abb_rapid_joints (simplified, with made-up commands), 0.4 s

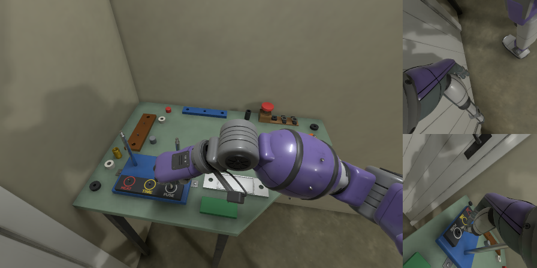R joints 57 43 -49 130 51 -60 -17, 408 -20 900, 31 10 -95, 19 97 17, 0, tips 16 39 125, 16 56 126, 6 44 71, -10 40 63. L joints 2 14 -7 37 -1 -15 10, -34 331 403, -62 17 -76, -78 -7 62, 96, tips 15 12 123, 21 -106 124, 4 -106 125, -13 -107 122. Torso joints 430. Base. Head -17 46. Camera 164 -24 1313, 66 -20 -72, -29 -96 0
T_ROB_R: MoveAbsJ [56.8,42.7,-49.0,130.1,50.8,-60.0,-17.1], v10, fine, tool0;
T_ROB_R: g_MoveTo 0.0;
T_ROB_R: Set_thumb [15.5,38.7,124.6];
T_ROB_R: Set_index [16.1,56.2,125.8];
T_ROB_R: Set_middle [6.3,43.8,71.5];
T_ROB_R: Set_ring [-10.1,40.2,63.5];
T_ROB_L: MoveAbsJ [2.0,13.7,-6.6,37.3,-1.1,-15.0,9.6], v10, fine, tool0;
T_ROB_L: g_MoveTo 96.0;
T_ROB_L: Set_thumb [15.1,12.0,123.1];
T_ROB_L: Set_index [21.1,-105.7,124.2];
T_ROB_L: Set_middle [4.0,-106.3,125.3];
T_ROB_L: Set_ring [-12.5,-106.9,121.6];
Set_torso [430.0];
Set_base [0.0,0.0,0.0];
Set_head [-17.1,46.0];

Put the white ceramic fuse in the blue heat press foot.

T_ROB_R: MoveAbsJ [63.2,41.6,-52.9,118.0,69.3,-57.1,-40.4], v150, fine, tool0;
T_ROB_R: Set_thumb [15.5,41.5,124.2];
T_ROB_R: Set_index [16.2,54.0,124.9];
T_ROB_R: Set_middle [6.3,43.8,72.0];
T_ROB_R: Set_ring [-10.1,40.2,63.9];
T_ROB_L: MoveAbsJ [2.0,13.7,-6.6,37.3,-1.1,-14.9,9.6], v10, fine, tool0;
Set_head [-17.1,46.1];
